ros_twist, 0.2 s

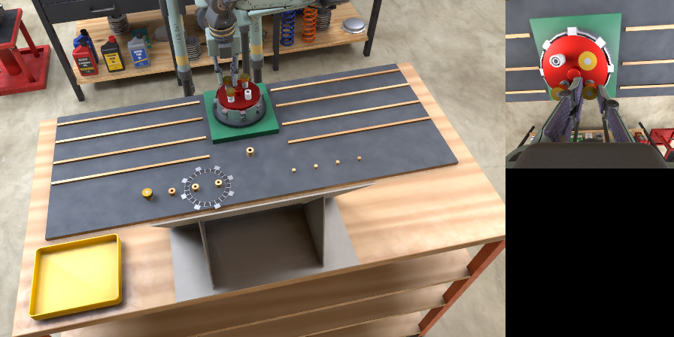R 510 -20 139, 0 0 -100, -5 -100 0, 23. Base. Camera 1438 -110 926, -60 10 -79, 20 98 -3

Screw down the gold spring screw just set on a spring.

twist: {linear: {x: -0.002, y: -0.001, z: -0.001}, angular: {x: -0.04, y: 0.01, z: -2.24}}
gripper: {position: 0.012}
cmd_vel: {linear: {x: 0.000, y: 0.000}, angular: {z: 0.00}}
